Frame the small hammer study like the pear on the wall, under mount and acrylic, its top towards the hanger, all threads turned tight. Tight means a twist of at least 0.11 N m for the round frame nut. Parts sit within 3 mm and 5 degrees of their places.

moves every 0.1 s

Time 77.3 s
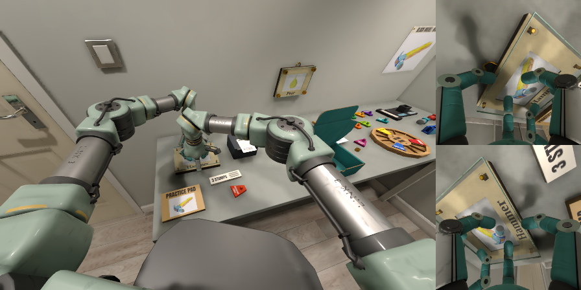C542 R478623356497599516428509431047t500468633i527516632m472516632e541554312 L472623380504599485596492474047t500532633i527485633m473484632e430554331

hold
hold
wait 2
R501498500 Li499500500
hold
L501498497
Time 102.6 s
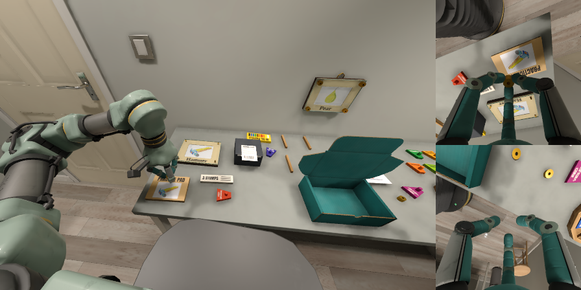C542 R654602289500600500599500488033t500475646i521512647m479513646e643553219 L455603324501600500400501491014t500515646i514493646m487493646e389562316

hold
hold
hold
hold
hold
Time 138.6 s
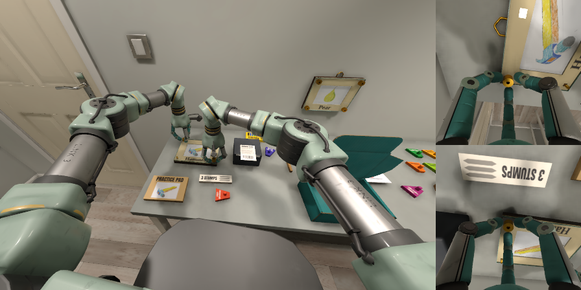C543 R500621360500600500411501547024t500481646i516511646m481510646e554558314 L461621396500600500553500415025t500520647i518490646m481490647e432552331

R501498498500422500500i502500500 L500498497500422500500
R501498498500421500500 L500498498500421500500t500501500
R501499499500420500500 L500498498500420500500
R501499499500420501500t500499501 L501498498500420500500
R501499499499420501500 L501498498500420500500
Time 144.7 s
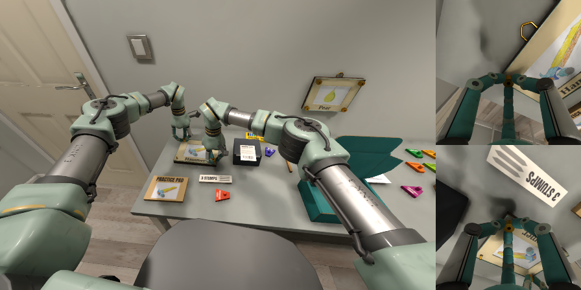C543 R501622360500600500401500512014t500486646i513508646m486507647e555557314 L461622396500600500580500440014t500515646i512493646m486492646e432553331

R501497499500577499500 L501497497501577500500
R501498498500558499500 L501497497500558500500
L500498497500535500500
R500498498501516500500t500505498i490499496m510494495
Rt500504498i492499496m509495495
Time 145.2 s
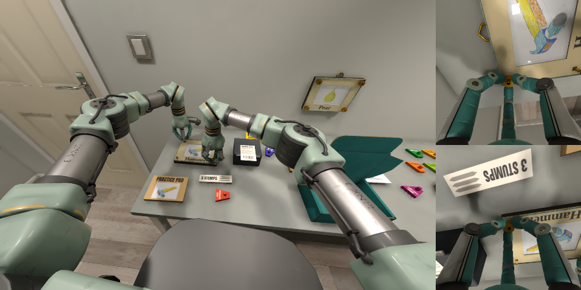C543 R501622360501600499432501573014t500486646i513508646m486507647e554561314 L461622396500600500522500402014t500515646i512493646m486492646e432553331

hold
Rm510495495
L501497498
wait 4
R501497498 Lt500494498m512505494
R501496498 L501496497
hold
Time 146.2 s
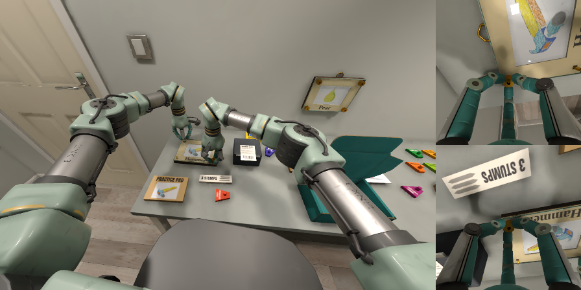C543 R500622360501600500433501574014t500486646i513508646m486507647e554561314 L461622396500600500521500402014t500515646i512493646m486492646e432553331

hold
Rm511496495
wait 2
R501498498500499500500t500502499i496499498m505498497 Lt500497498i495503497m506503497
Rt500499500i499500500m500499500 L501497497500499500500t500501500i499500500m501500500
R501498498500498500500t500498500i501501500m499501500 Lt500502500i501499500m499499500
R501498498500494500500t500497500i502501500m498501500 L500497498500494500500t500503500i502499500m498498500
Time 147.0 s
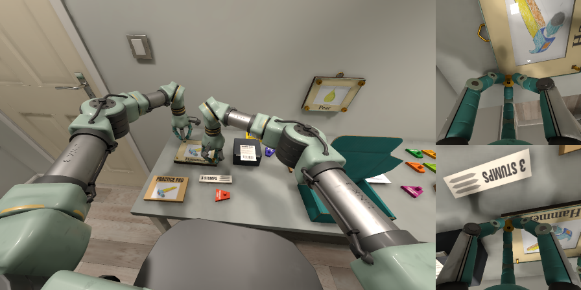C543 R500622360501600500433501574016t500484646i514509646m485507647e554561314 L461622395500600500521500402016t500516646i513492647m485492647e432552331

R501498498500475500500t500497500i503502500m497502500 L500498498500476500500t500504500i503498500m497498500
R501499498500454501500t500497500i503502500 L500499498500454500500i503498500
R501499499500435501500t500497500i502501500 L501499498500435500500i503498500m498499500
R501499499500426501500m499501500 L500499498500426500500t500501500i503499500
R501499499500422500500t500498500i501500500 L500499498500422500500t500501500i502499500
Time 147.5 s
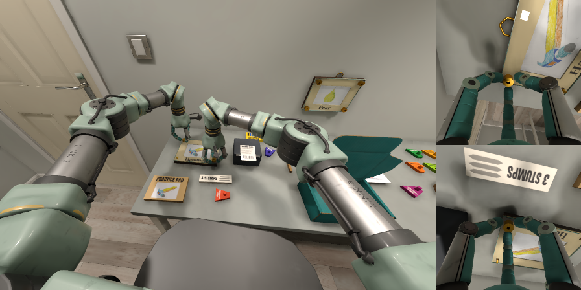C543 R500622360500600500404500528024t500480646i517511646m482509647e555559314 L461622396500600500568500427025t500520646i517490646m482490647e432553331

R501498499500421500500 L500499498500421500500
R501499498500420500500i501500500 L500498498500420500500
R501498499500420500500m500501499 L500498498500420500500
R501499498500420500500 L500498498500420500500
R501499498500420500500m500501500 L501498498500420500500
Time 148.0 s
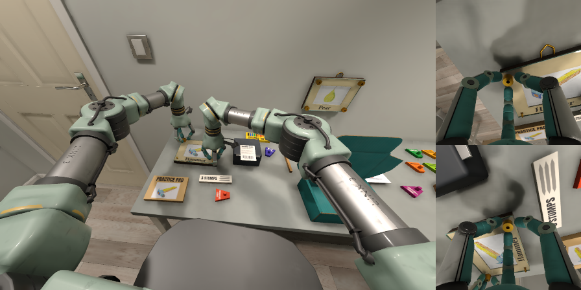C543 R501622360500600500419500441026t500479646i518511646m482510646e554555314 L461622396500600500600500510026t500521646i518490647m482489647e431554331

R501499498500420500500 L500498498500420500500
R501498499500420500500 L501498498500420500500
R501498498500420500500 L500498497500420500500
R501498499500420500500 L501499497499420500500
R501498499500420500500 L500499498500420500500
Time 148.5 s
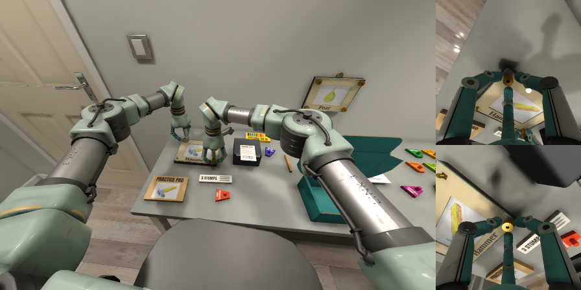C543 R501622360501600500518500402026t500479646i518511646m481511647e554551314 L461622396500600500534500594026t500521646i518490647m482489647e431556331

R500499498500420500500 L501499498500420500500e505511500
R500499498499420500500 L501498498500420500500
R501499498500420500500 L500498498500419500500
R501499499499420500500 L500498498500419500500
R501499499500420501500 L500498498500420500500
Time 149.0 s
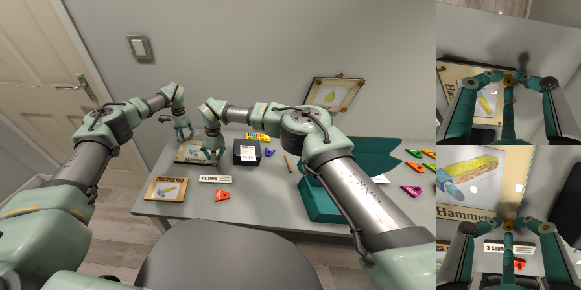C543 R500622360501600500593499464026t500479646i518511646m481511647e553549314 L461622396500600500437500578026t500521646i518490647m482489647e431559331

R501499499499420501500 L501498498500420500500
R501498498500420501500 L501499498500420500500
R501498498500420500500 L501499498500420500500
R501498498500420500500 L500498498500420500500
R501499499500420500500 L500498498500420500500
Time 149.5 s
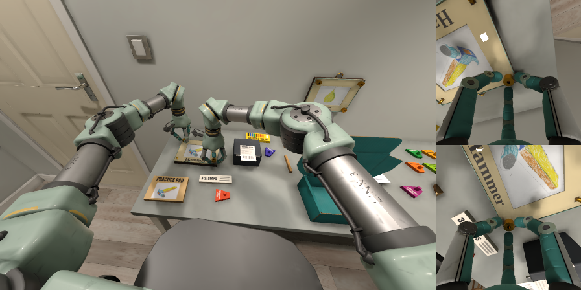C543 R500622360500600500579500561026t500479646i518511646m481511647e552548314 L461622396500600500401500487026t500521646i518490647m482489647e431561331

R501499499500420500500 L500498498500420500500
R502499499500420500500 L501499498500420500500
R501499498500424500500 L501498498500424500500
R501498498500443500500 L501498498500443500500
R501499498500465500500 L500498498500465500500
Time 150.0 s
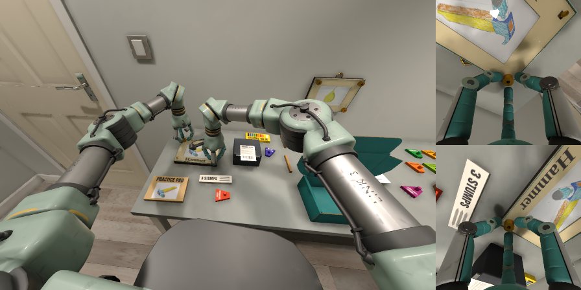C543 R501622360501600500493500600026t500479646i518511646m481511647e552546314 L461622396500600500456500410026t500521646i518490647m482489647e431564331

hold
hold
L501498498
hold
hold
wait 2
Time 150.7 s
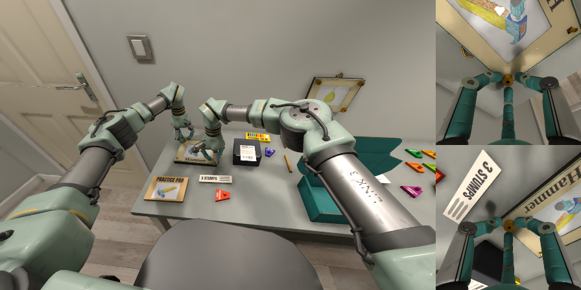C543 R501622360501600500479500598026t500479646i518511646m481511647e551546314 L461622395500600500469500405026t500521646i518490647m482489647e431564331

L500499498
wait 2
Rt500505500i497498500m504497500 L500500499t500496500i496502500m504503500
R501499499500501500500 L501500499500501500500
R501499499500502500500m505497500 L501501498500502500500t500496500i496502500m504502500
R501499498500506500500t500505500i497498500m505497500 L501500498500506500500t500496500i495503500m505502500
R501499498500524500500t500504500i497498500m505498499e499508501 L501499498500524500500t500496500i499500500m504502500e505502500
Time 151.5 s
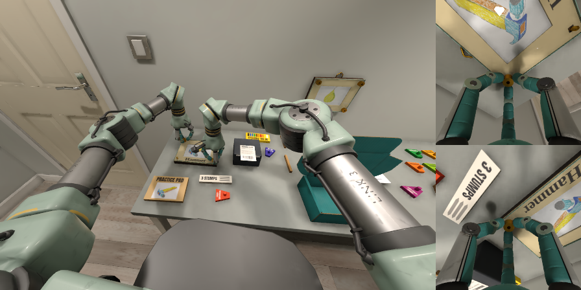C543 R501623360501600500481500598017t500484646i515509646m486508647e551546314 L461623396500600500467500406018t500517646i515491647m486492647e432565331

R500499498500545500500t500502500i501500500m501500499 L500498498500545500500t500496501m501500500
R500499498500563500500t500502498i496498498m505497497 L500498498500563500500t500498498i495503497m504503497
R500499499500573500500t500505497i491496496m509494495 L500498498501573500500t500495497i491507495m509505495
R501499499501577500500t500508496i488494494m511492494 L501498498501577500500t500495496i490507495m510505495
R501498499501578500500m511493494 L501497498500578500500t500494497i490507495m511503495
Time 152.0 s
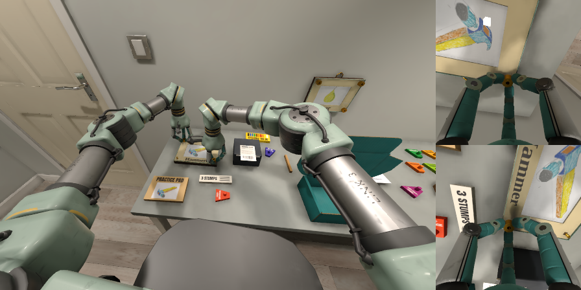C543 R500623360501600499550500587014t500485646i514507646m487507646e551548314 L461623396500600500413500450014t500515646i513491646m486494646e431563331

R501498498501579500500i490497495 L501497498500579500500t500494497i490508495m512503495
R501498498501579500500 L501497498500579500500t500493497i490508494m512503494
R502498498501579500500 L501497498500579500500
R502498498501579500500 L501497498501578500500m512502495
R501498498500579500500 L500497498501578500500
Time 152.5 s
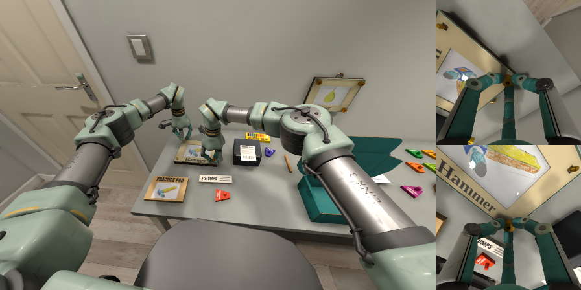C543 R500623360500600500600500504014t500485646i514507646m487507646e553549314 L461623395500600500412500547014t500514646i514492647m487494646e431560331

R501498498500578500500 L500496498501578500500
R501498498500578500500 L500497498500579500500
R501498498500578500500e500511500 L500497498500579500500
R501498498501579500500i489497495m510493494 L500497498501579500500
R501498498501575500500 L500497498501575500500t500494497m513503494
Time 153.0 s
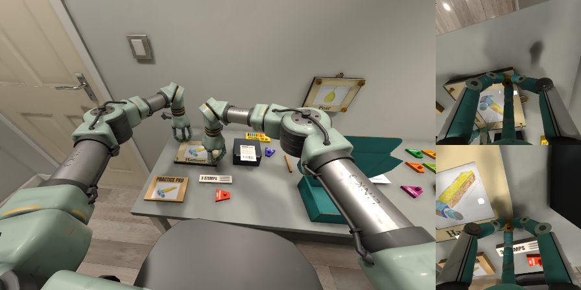C543 R500623360500600500557500418014t500485646i514507646m487507646e553551314 L461623395500600499492501600014t500514646i514491647m487493647e431557331

R501498498500557499500 L500497498501556500500
hold
R501498498500516500500
hold
L500497498500502500500i490509494m514502494
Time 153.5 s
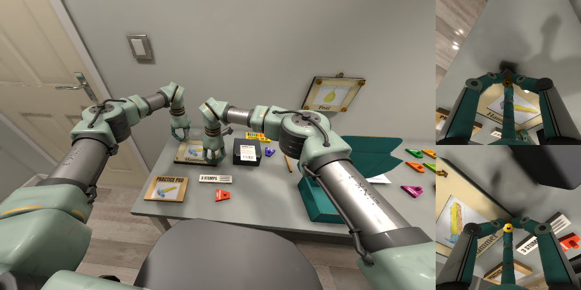C543 R500623360500600500511500401014t500485646i514507646m487507646e553553314 L461622395501600500540500592014t500514646i513491647m487493647e431556331

hold
hold
hold
R502498498500507500500 L500497499501507501500i488509493m514502493
R502498498500515500500t500509496i489497495m511493494 L500497499501515501500t500493497
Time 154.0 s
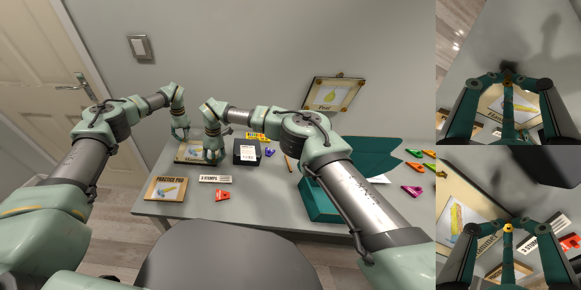C543 R500623360500600500510500400014t500485646i514507646m487507646e553553314 L461622395501600499542500591014t500514646i514492647m487493647e431556331

R502498498500522500500 L500497499501522501500m515502493
R501498498500525500500 L500497498500525500500
R501498497500526500500m512493494 L499497498500526500500
R501498497500527500500 L499497498500526500500
R501498497500527500500 L499497498501527500500
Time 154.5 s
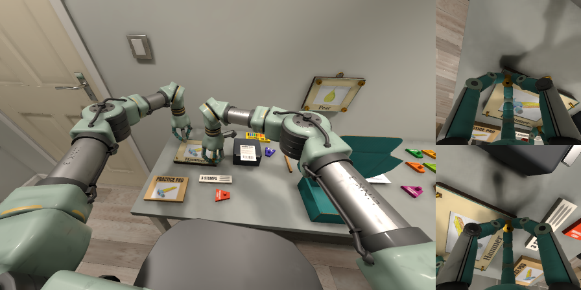C543 R500623360500600500483500401014t500485646i513507646m486507647e554553314 L461622395500600500565500576014t500514646i514492647m487493647e431555331

R502498498500527500500 L500497498501527500500
R502498498500527500500 L500498498500527500500
R502498498500527500500 L500497499500527500500
R501498498500527500500 L500497499500527500500
R501498498500527500500 L500497499501527500500
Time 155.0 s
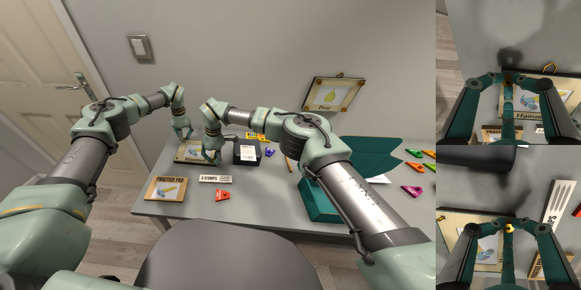C543 R500623360500600500450500413014t500486646i513507646m486507647e554554314 L461622395500600499587500550014t500514646i514492647m488493646e431555331

R501498498500527499500 L499497498501527500500
R501498498500527499500 L499497498501527500500
R501498498500527500500 L499497498500527501500
R502498498500526500500t500508496i489498495m512491493 L500497498500526501500
R502498498500522500500 L500497498500522501500
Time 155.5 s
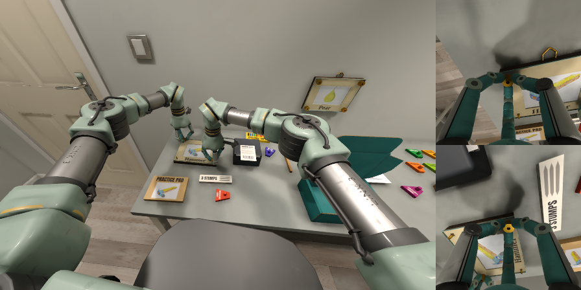C543 R500623360500600500421500438014t500486646i513507646m486508647e554555314 L461622395500600500599500513014t500515646i514492647m488493646e431554331

R502498498500517500500 L500497498500516500500
R501498498500499500500 L501498498500499500500
hold
hold
hold
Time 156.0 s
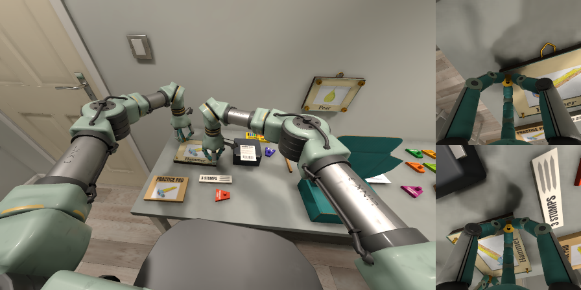C543 R500623360500600500418500443014t500486646i513508646m486508647e554555314 L461622395500600500600500507014t500515646i514493647m488493646e432554331

hold
R501498498500504500500t500506497i491500496m511491494 Lt500494497i489506494m511502495
R501498498500509500500t500509495i486497493m516488490 Lt500496498i491505496m509501496
R501498498500513500500t500511494i485496492m518487488 Li490505495
R501498498500513500500t499512493i483495491m519486487 Li489506495
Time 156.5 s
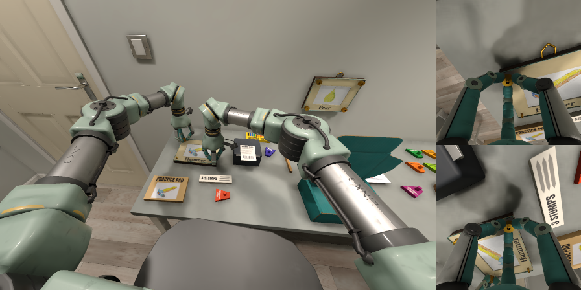C543 R500623360500600500415500448013t500487646i513508646m486508647e554555314 L461623395500600500600500508014t500515646i515493647m488492646e432554331

R501498498500510500500t499514492i481494489m521485485 Li489506494m508501496
Rt499515491i478493487m523484483 L500497497
Rt499516491i477492486m524483482
Ri477493486
Rt499515491m523483483
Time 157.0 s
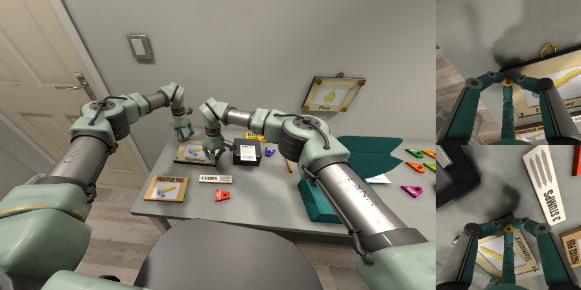C543 R500623360500600499411500455012t500487645i513507645m487508646e554555314 L461622395500600500600500508014t500515646i515493647m488492646e431554331

Rt499515491
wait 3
Lt501495497i488505494m508502496
R501497498
hold
hold
R501497499501505500500t499515492i478494487
R501497499501509500500
R501498499500513500500 Lt501495498m507503497
R501498498500513500500
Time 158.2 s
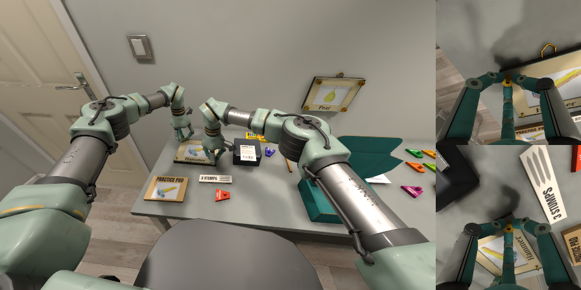C543 R500622360500600500408500461012t500487645i513507645m487508647e554555314 L461622395500600500600500508014t500515646i514492647m488492646e431554331

R501498498500510500500
hold
R501498498500503500500
hold
hold
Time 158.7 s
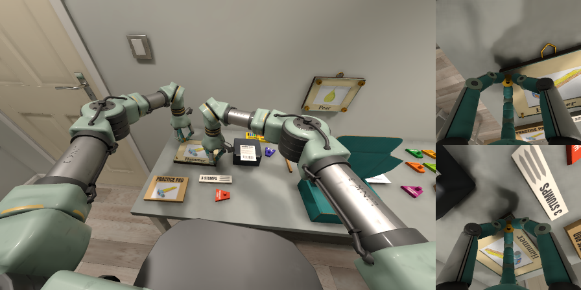C543 R500622360500600500405500469012t500487645i513507645m487508647e554556314 L461622395500600500600500508015t500515646i514492647m488492646e431554331

R501498498500505500500
R501497498500509500500t499515492i477495487m523482482
R501497498500513500500
R501497499500513500500
R501498499500510500500
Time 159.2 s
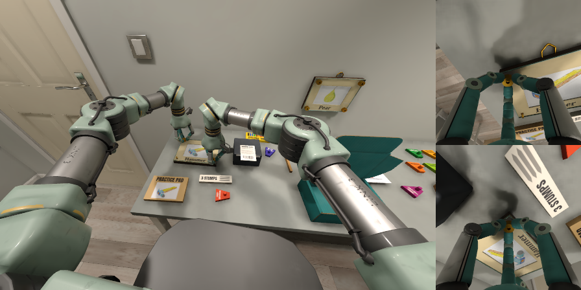C543 R500622360500600500402500478013t500487645i513507645m487508646e554556314 L461622395500600500600500508015t500515646i514492647m488492646e431554331

hold
R501498498
hold
Rt499515492i478496487
hold
R501497498500502500500
